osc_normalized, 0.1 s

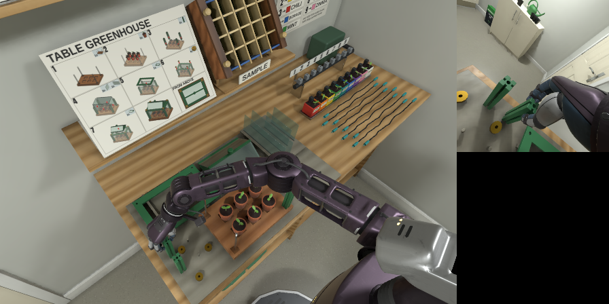R 493 206 119, 0 0 -100, -3 100 0, 22, tips 12 21 105, 20 55 105, 5 56 105, -8 34 55, -18 33 50. Base. Camera 173 251 926, 46 -40 -80, -64 -77 2

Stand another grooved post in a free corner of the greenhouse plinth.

[0.001, -0.002, -0.003, 0.000, 0.000, 0.000, 0.64, 0.000, 0.000, 0.000, 0.000, 0.000, 0.000, 0.000, -0.010, 0.000, 0.000, 0.000, 0.000, 0.000, 0.000, 0.000, 0.000, 0.000, 0.000]
